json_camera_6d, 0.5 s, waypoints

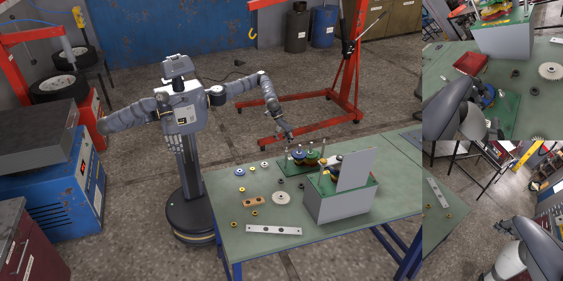R -156 15 1374, 9 80 60, 33 54 -77, 96, tips 15 -12 123, 21 106 124, 4 106 125, -13 107 122, -28 104 102. L 406 8 1693, -10 91 41, -82 -31 48, 21, tips 16 -22 107, 17 -73 107, 6 -43 74, -10 -40 66, -22 -39 60. Base. Camera 1230, -9 -80 -60
{"right": {"position": [-0.156, 0.015, 1.374], "rotation": [0.939, -0.269, 0.214, 0.332, 0.544, -0.771], "gripper": 0.096, "thumb": [0.015, -0.012, 0.123], "index": [0.021, 0.106, 0.124], "middle": [0.004, 0.106, 0.125], "ring": [-0.013, 0.107, 0.122], "little": [-0.028, 0.104, 0.102]}, "left": {"position": [0.406, 0.008, 1.693], "rotation": [-0.562, 0.292, -0.774, -0.822, -0.306, 0.481], "gripper": 0.021, "thumb": [0.016, -0.022, 0.107], "index": [0.017, -0.073, 0.107], "middle": [0.006, -0.043, 0.074], "ring": [-0.010, -0.040, 0.066], "little": [-0.022, -0.039, 0.060]}, "base": [0.000, 0.000, 0.000]}

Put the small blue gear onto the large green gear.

{"right": {"position": [-0.156, 0.015, 1.374], "rotation": [0.939, -0.269, 0.214, 0.332, 0.543, -0.771], "gripper": 0.096, "thumb": [0.015, -0.012, 0.123], "index": [0.021, 0.106, 0.124], "middle": [0.004, 0.106, 0.125], "ring": [-0.013, 0.107, 0.122], "little": [-0.028, 0.104, 0.102]}, "left": {"position": [0.263, 0.068, 1.727], "rotation": [-0.877, -0.024, -0.480, -0.388, -0.554, 0.737], "gripper": 0.022, "thumb": [0.016, -0.022, 0.107], "index": [0.016, -0.073, 0.107], "middle": [0.006, -0.044, 0.074], "ring": [-0.010, -0.040, 0.066], "little": [-0.021, -0.039, 0.059]}, "base": [0.000, 0.000, 0.000]}
